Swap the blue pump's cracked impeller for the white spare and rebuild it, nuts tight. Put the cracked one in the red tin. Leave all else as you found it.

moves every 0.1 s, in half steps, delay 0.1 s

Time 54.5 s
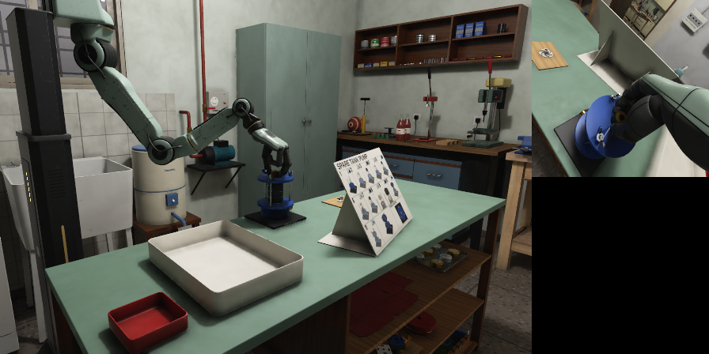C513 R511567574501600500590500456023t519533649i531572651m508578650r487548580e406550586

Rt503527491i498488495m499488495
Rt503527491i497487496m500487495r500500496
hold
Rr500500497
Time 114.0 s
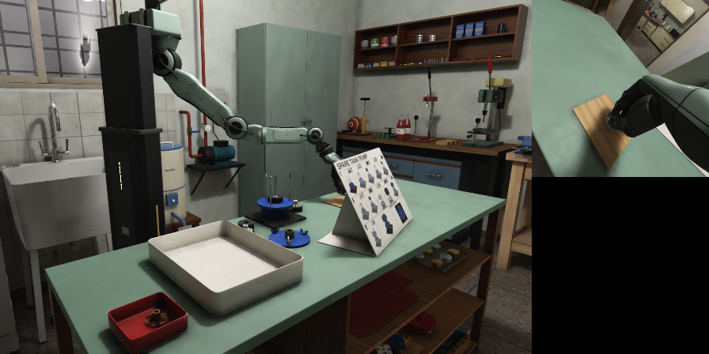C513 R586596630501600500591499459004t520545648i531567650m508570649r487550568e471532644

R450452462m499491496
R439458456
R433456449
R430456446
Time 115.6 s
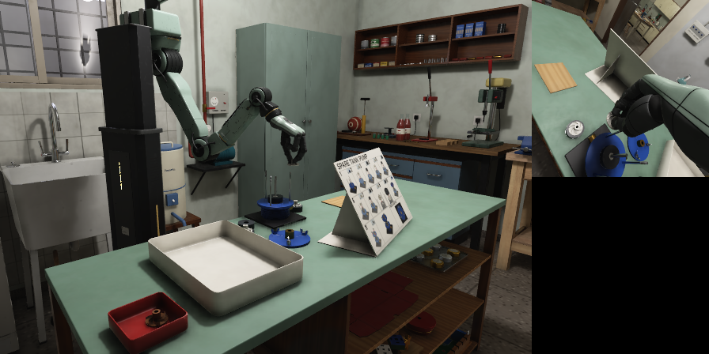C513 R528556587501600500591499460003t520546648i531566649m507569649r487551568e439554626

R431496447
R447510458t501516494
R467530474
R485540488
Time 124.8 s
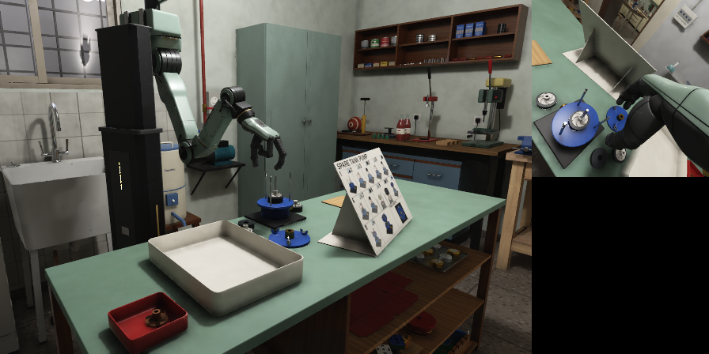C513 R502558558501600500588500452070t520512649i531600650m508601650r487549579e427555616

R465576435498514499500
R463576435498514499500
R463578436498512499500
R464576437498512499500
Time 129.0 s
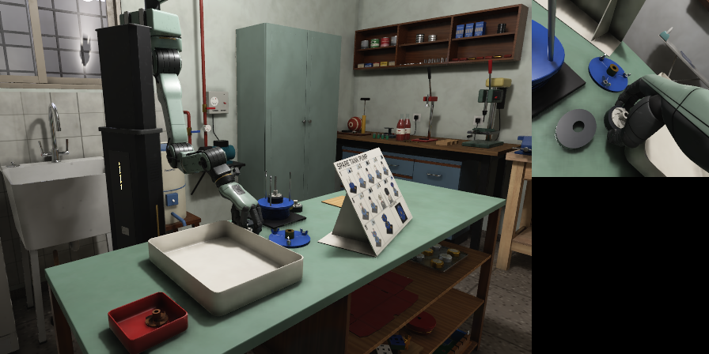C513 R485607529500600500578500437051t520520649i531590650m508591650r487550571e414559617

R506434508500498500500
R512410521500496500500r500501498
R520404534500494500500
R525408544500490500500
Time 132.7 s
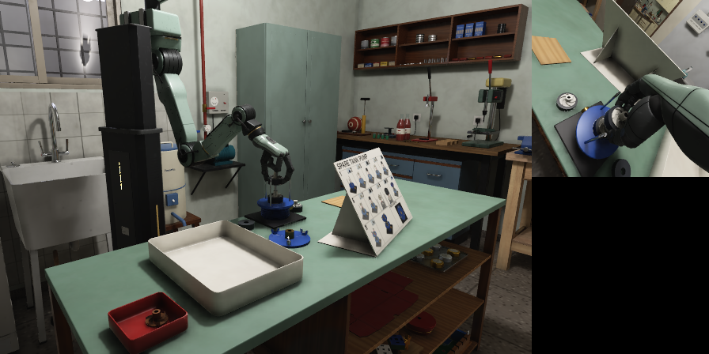C513 R512573573500600500591500459051t520520649i531590650m508591650r487551568e424560626

R500534500
R500546500
R499548502
R497538501
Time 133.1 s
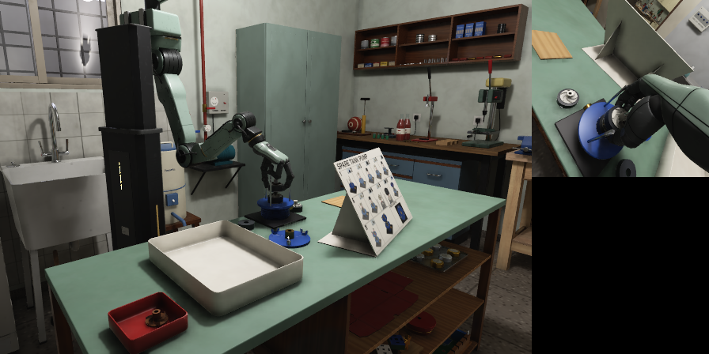C513 R512581573500600500591500459051t520520649i531590650m508591650r487551568e421561628

R500522500
R500508500
hold
hold
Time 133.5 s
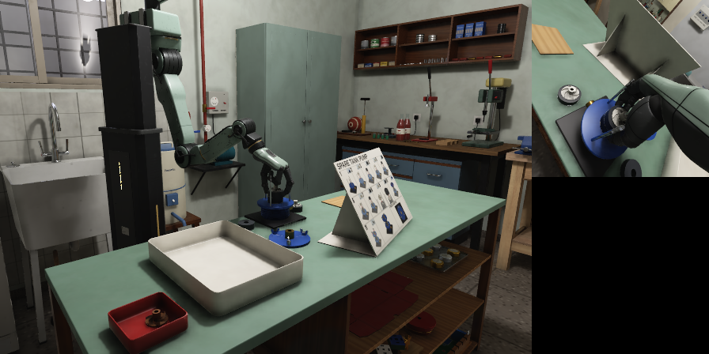C513 R512585574500600500591500459051t520520649i531590650m508591650r487551568e420562630

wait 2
Rt501510499i499495499m500495499
Rt501500500i500499500m500499500
Rt500499500i500501500m500501500
Ri500501500
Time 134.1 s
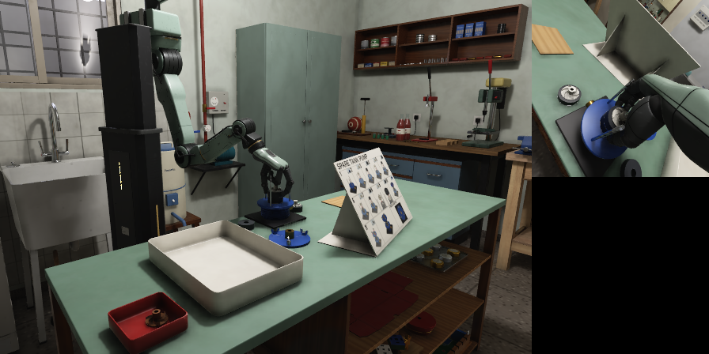C513 R512585574500600500591500459054t520518649i531590650m508591650r487551568e419562630

Ri500501500m500501500
Rt499500500i500501500m500501500
Rt500496500i500505500m500505500r500500501
Rt500493500i500508500m500508500r500498505
Rt500495500m500506500r500499506
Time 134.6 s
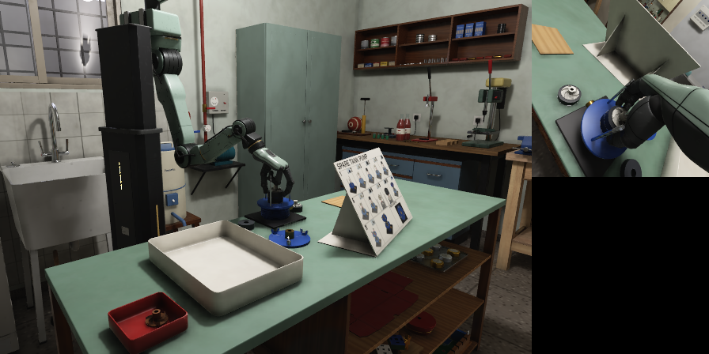C513 R512585574500600500591500459061t520515649i531595650m508595650r487551569e419562630

Rt500499500m500502500r500499507
Ri499500500r500499506
Rr500499505
hold
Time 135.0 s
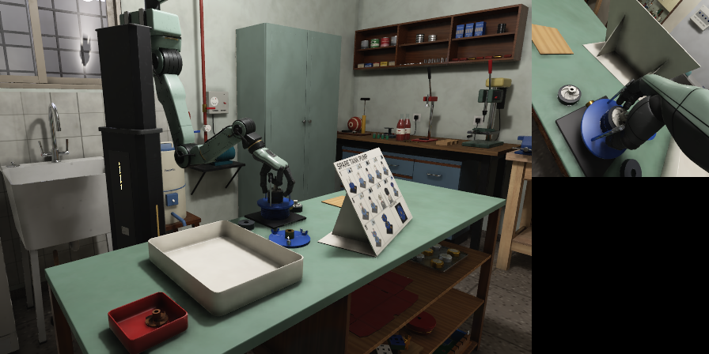C513 R512585574500600500591500459067t520513649i531599650m508599650r487549578e419562630

hold
R500484500t500499500i500501500m500501500
R500462500
R500434500
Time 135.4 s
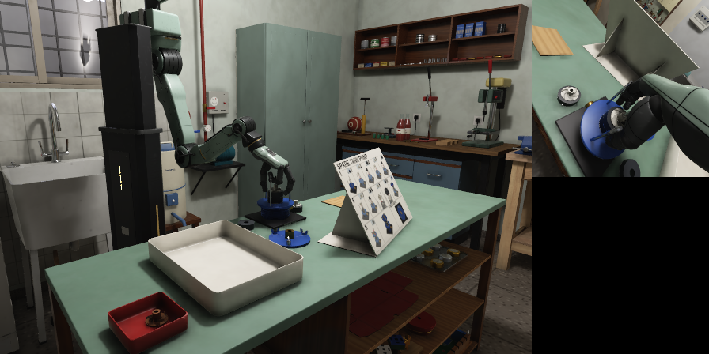C513 R512583574500600500591500459068t520513649i530599650m508600650r487548579e420562629

R500410500
R503404503
R509412510
R526434530502502501500
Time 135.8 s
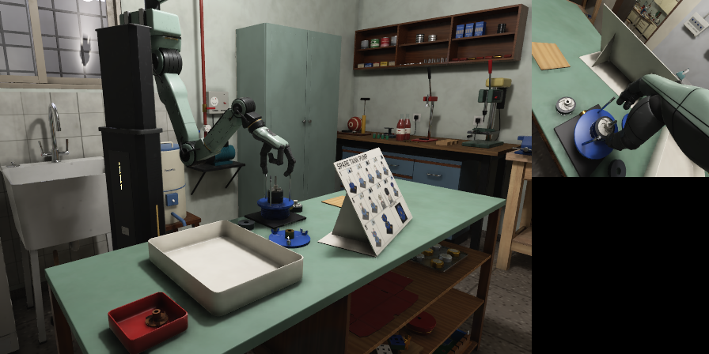C513 R512564574500600499591499459069t520512649i530600650m508600650r487548579e426559625

R542462550502508501500
R551500562500512500500
R552532564500514500500
R543562555500516500500
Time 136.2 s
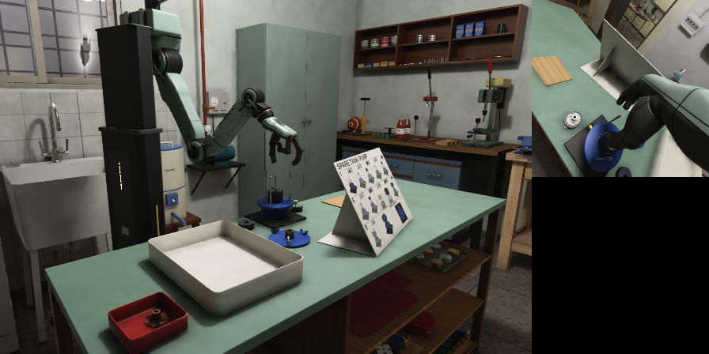C513 R521559585500600500588500453069t520512649i530600650m508600650r487548579e434556626

R534580543500516500500
R528592537500514500500
R528592535501514498500
R525586532499512497500
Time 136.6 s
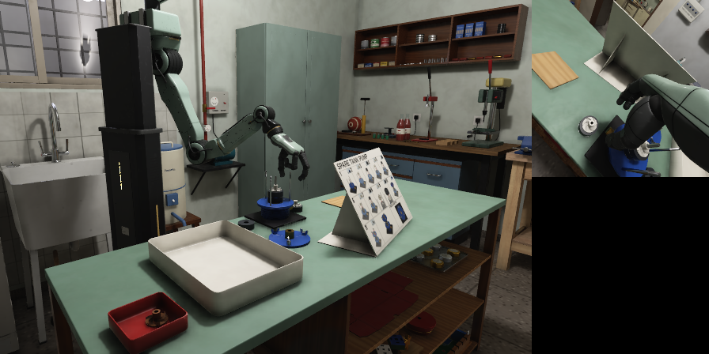C513 R528574594499600500583501444069t520512649i530600650m508600650r487548579e431559634

R522576529499510497500
R514554520501506498500
R509532511
R504516506
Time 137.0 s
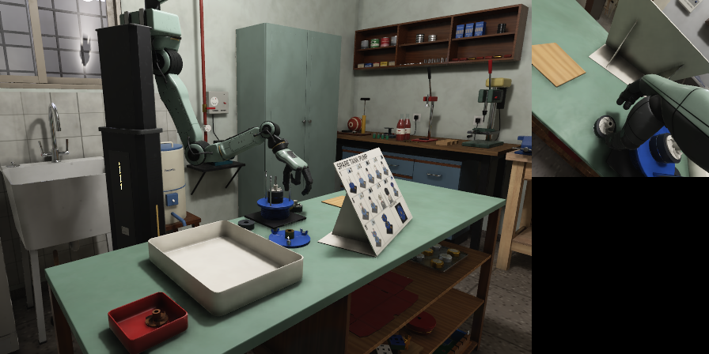C513 R534591601500600500578500438069t520512649i530600650m508600650r487548579e429560639

hold
hold
R498498499500502500500
hold
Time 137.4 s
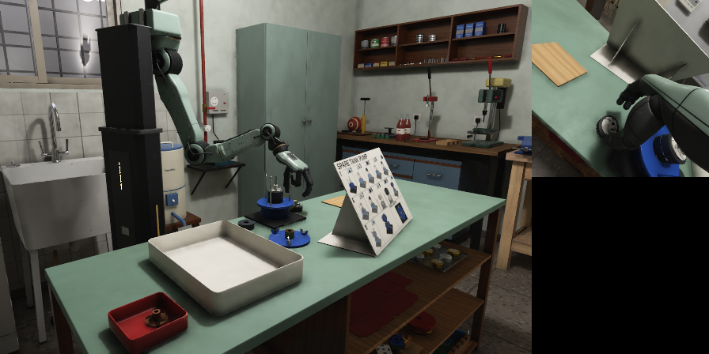C513 R534593601500600500578500438069t520512649i530600650m508600650r487548579e428560639

hold
hold
R497516497
R494534494
R494554494
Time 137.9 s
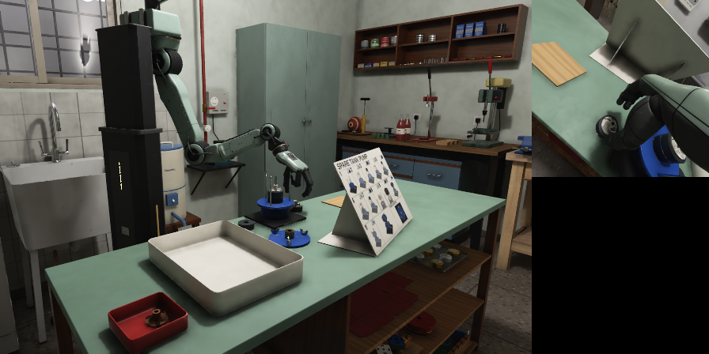C513 R534593601500600500578500437069t520512649i530600650m508600650r487548579e428561639

R497566497
R498554499
R500534500
R500516500
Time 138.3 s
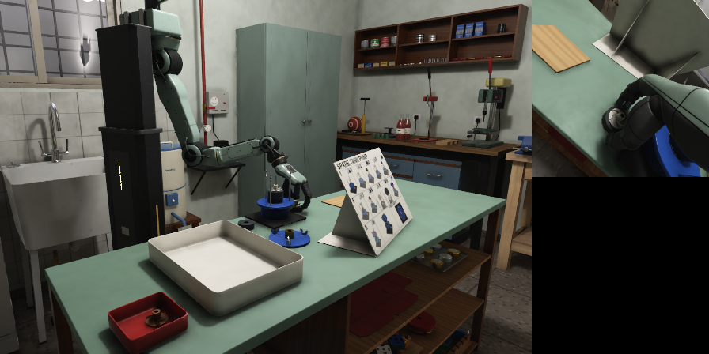C513 R533606600500600500578501437069t520512649i530600650m508600650r487548579e425561640

hold
hold
Rt500502500i500498500m500498500
Rt500505500i500495500m500495500
Rm500495500
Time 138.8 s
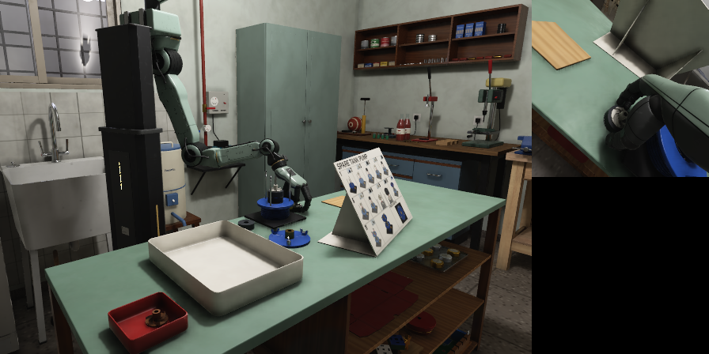C513 R533608600500600500578500437068t520512649i530599650m508600650r487548579e425562640

Rt500504500i500495500m500495500
Rt500504500i500495500m500495500
Rt500504500i500495500m500495500
Rt499499500i500495500m500495500
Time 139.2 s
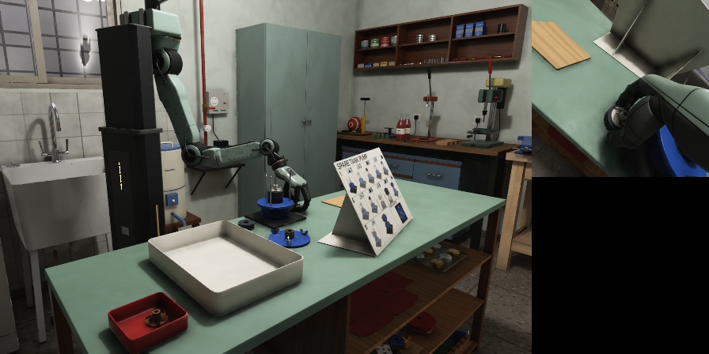C513 R533608600500600500578500437056t520518649i530593650m508593650r487548579e425562640

Rt500503500i500499500m500498500
Rt501512499i500497500m500496499r500500498
Rt501520497i500494499m500494498r500500496
Rt501520497i499492499m499492498
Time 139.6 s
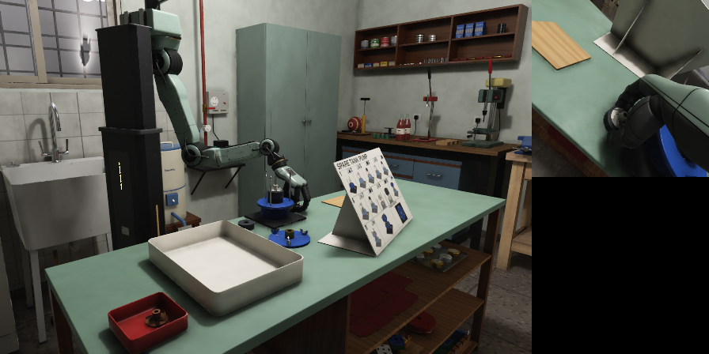C513 R533608600500600500578500437053t520518649i531591650m508591650r487548579e425562640

Rt501520496i499489498m499489497r500500496
Rr500500497
Rm500488497r500500497
Rm500489497r500501497
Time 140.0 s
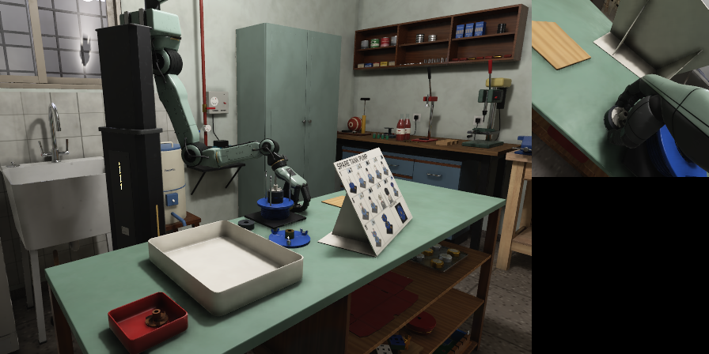C513 R533608600500600500578500437051t520520648i531590650m508591650r487549574e425562640

R500496500
R500482500t502521497r500501497
R500462500
R497434497500498500500r500501498
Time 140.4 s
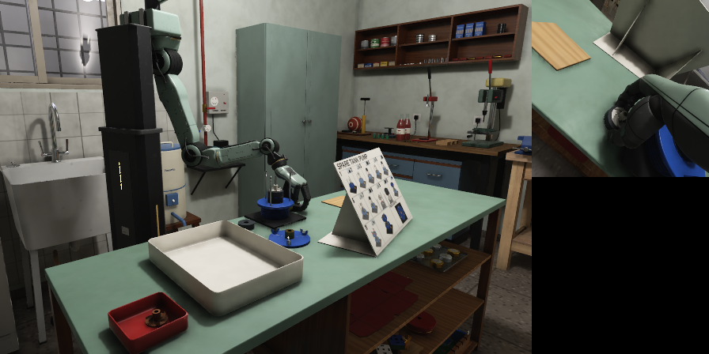C513 R533607600500600500578500437051t520520648i531590650m508591650r487549571e425562640

R494412494500496500500
R492402487500494500500r500502499
R487400483500490500500
R486400480500488500500
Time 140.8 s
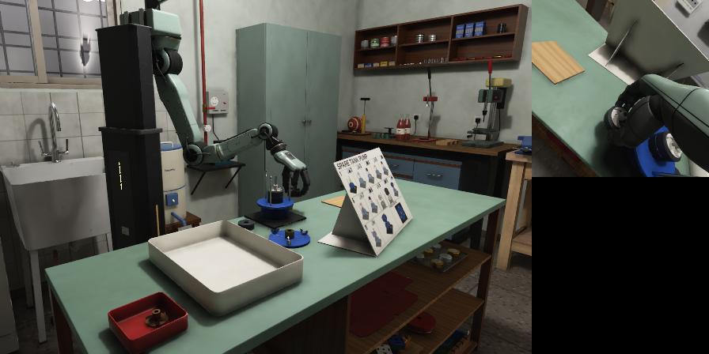C513 R532589598501600500579499439051t520520649i531590650m508591650r487551568e427561638

R486400480499488502500
R484400480501486503500
R481408476501486503500
R472430465499486502500
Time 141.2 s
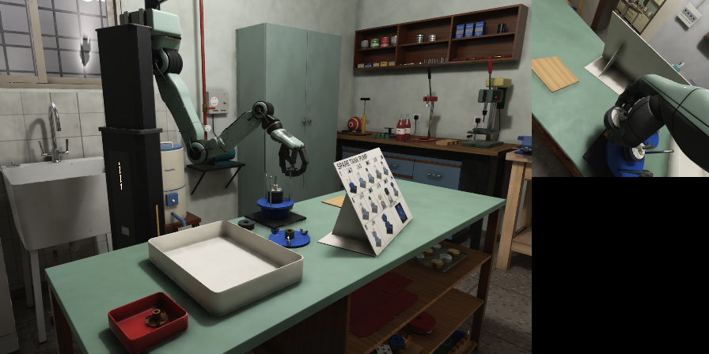C513 R529570595501600499584499446051t520520649i531590650m508591650r487552568e433558633

R462456451500488500500
R450478436502488501500
R442494429502490501500
R451512441500492500500
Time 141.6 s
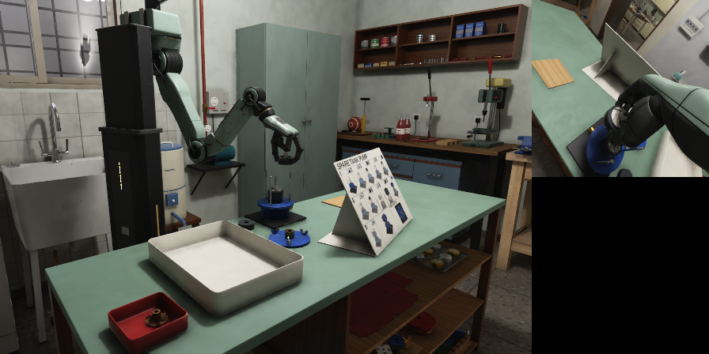C513 R520556584501600500590499456051t520520649i531590650m508591650r487552568e434556625

R466526459
R482544479499498502500
R494558494
R498550499
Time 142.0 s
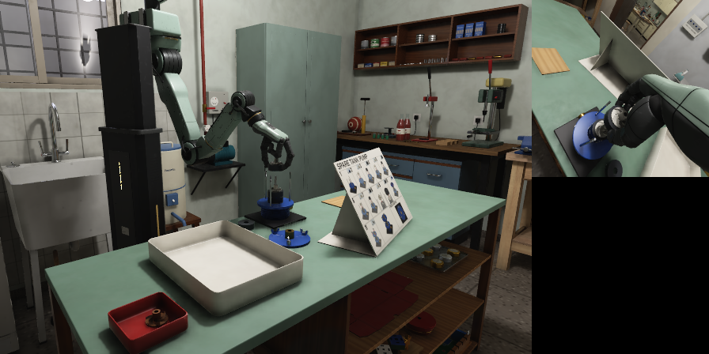C513 R512560574501600500591499459051t520520649i531590650m508591650r487552568e428557623

R500532500
R500516500
hold
hold
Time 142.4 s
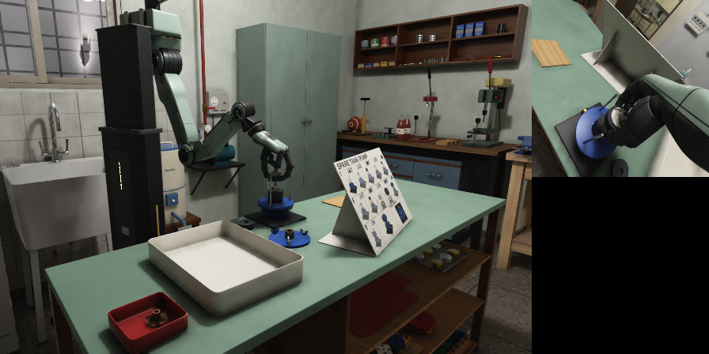C513 R511570574500600500592500460051t520520649i531590650m508591650r487552568e425559626

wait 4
R498500499
R499504497
R501506498
R500508500
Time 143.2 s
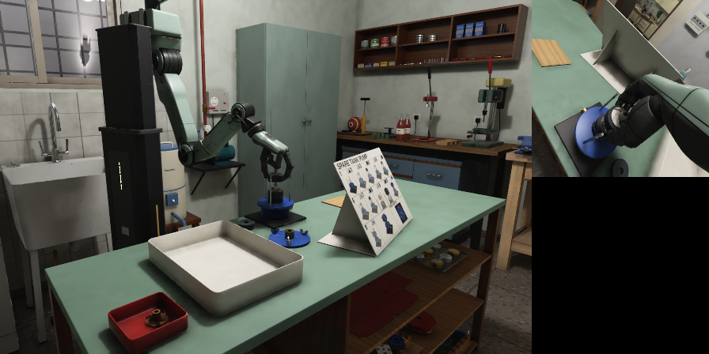C513 R511570573500600500592500460051t520520649i531590650m508591650r487552568e424559626

R500510500
R500510500
hold
hold
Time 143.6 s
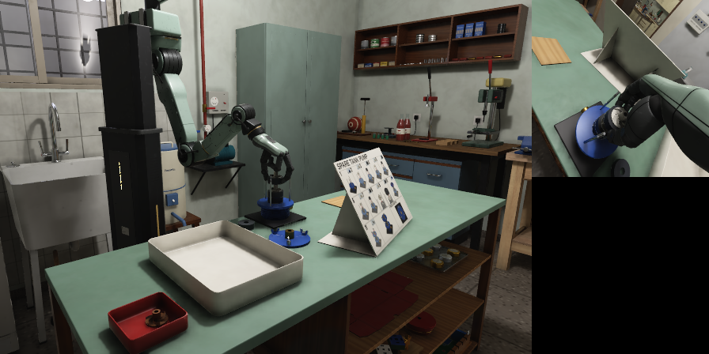C513 R511573573500600500592500460051t520520649i531590650m508591650r487552568e424560626

hold
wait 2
R500510500
R500522500
R500526500
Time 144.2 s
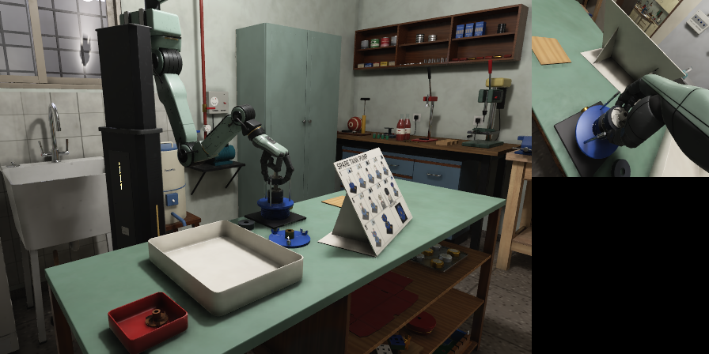C513 R511574573500600500592500460051t520520649i531590650m508591650r487552568e423560627

R500524500
R499520502
R500514500
R500506500
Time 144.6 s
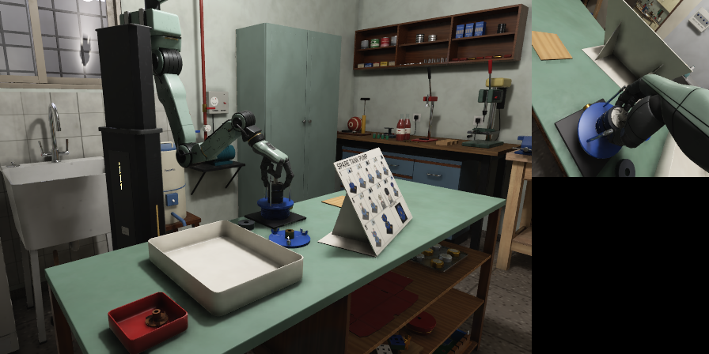C513 R512579573500600500592500460051t520520649i531590650m508591650r487552568e421561628

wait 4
Rt501510499i499495499m500495499
Rt500499500i500499500m500499500
Ri500501500m500501500
hold
Rt500501500i500501500m500501500
Rt500499500i500501500m500501500
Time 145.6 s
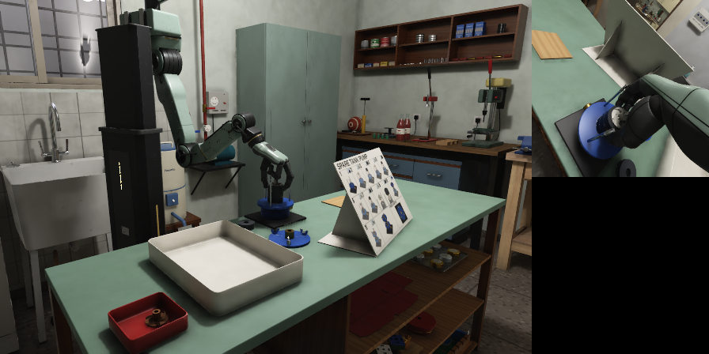C513 R512580573500600500592500460056t520517649i531592650m508592650r487552568e421561628

Rt500496500i500506500m500505500r500500501
Rt500493500i500508500m500507500r500498505
Rt500496500i500506500r500497508
Rr500497508
Rt500501500r500499506
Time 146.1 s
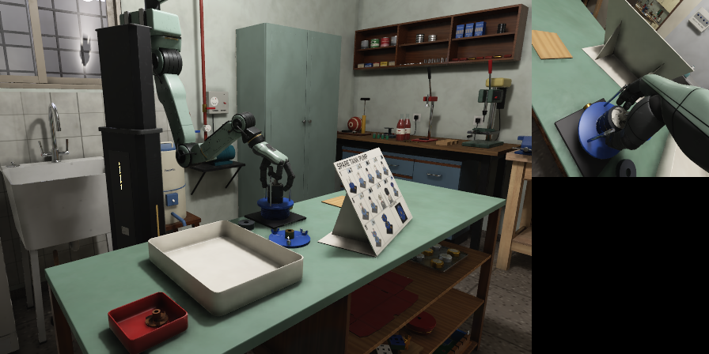C513 R512580573500600500592500460068t520512649i531599650m508599650r487549574e421561628

hold
Rr500500502
hold
hold
R500482500t500499500i500501500m500501500
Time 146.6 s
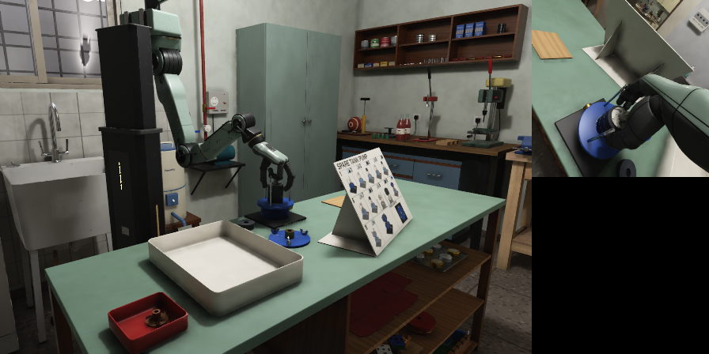C513 R512580573500600500592500460067t520513649i531599650m508599650r487548579e421561628

R500458500
R500428500
R498410499
R492416493
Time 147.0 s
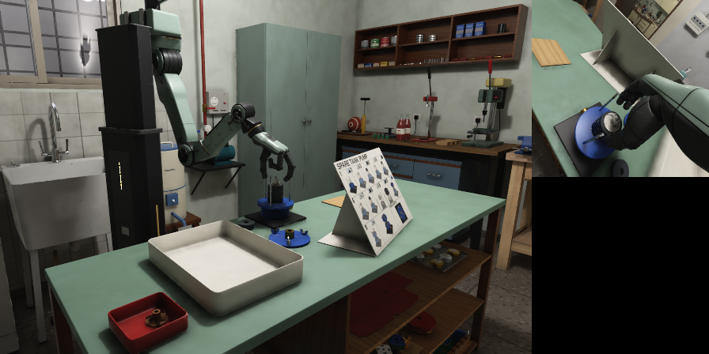C513 R512568573501600500591499460069t520512649i531600650m508600650r487548579e424559626

R481438483
R459464465
R438488447
R428504437
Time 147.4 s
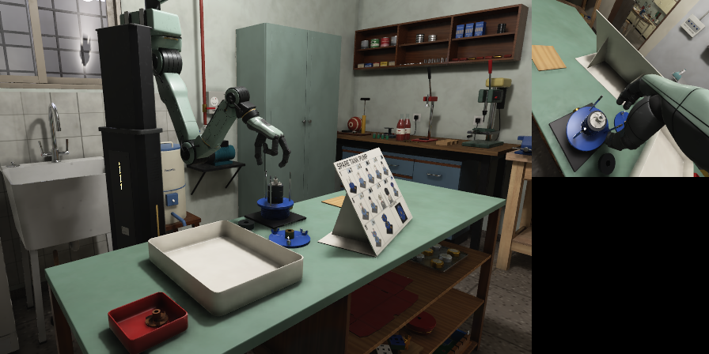C513 R507557569500600499591499460069t520512649i531600650m508600650r487548579e428556619

R432518441
R448546455
R464576469
R474594478
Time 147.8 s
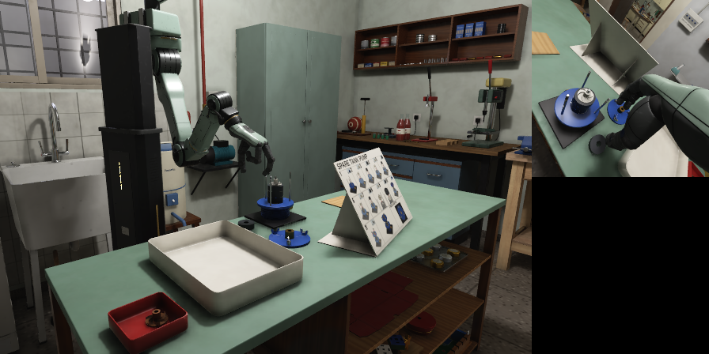C513 R491564556501600500592500460069t520512649i531600650m508600650r487548579e420558617

R477600481
R479596482
R480588485
R487564489
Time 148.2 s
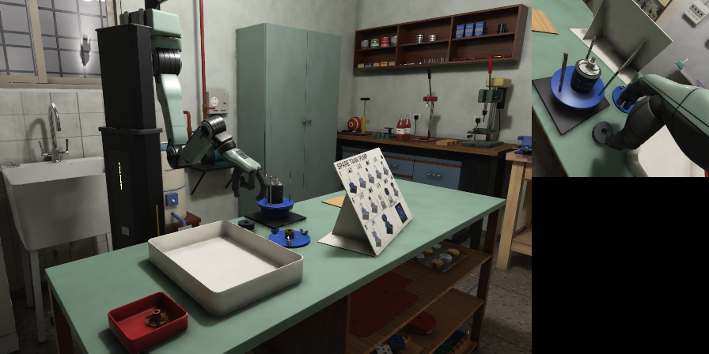C513 R486585551500600501592500460069t520512649i531600650m508600650r487548579e413562623

R492538493
R496516499
hold
R500500500
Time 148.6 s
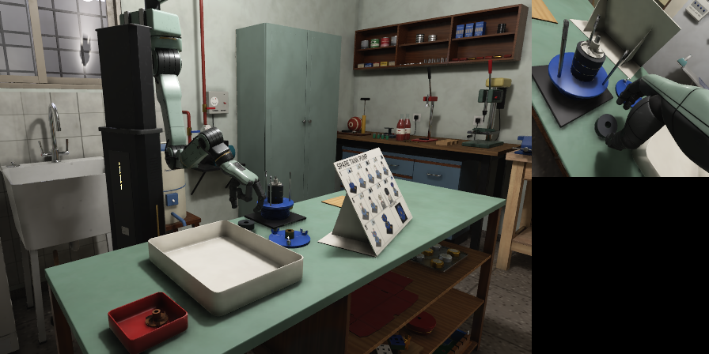C513 R485593550500600500592500460069t520512649i531600650m508600650r487548579e410563626

hold
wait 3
R500516500
R500534500
R500554500
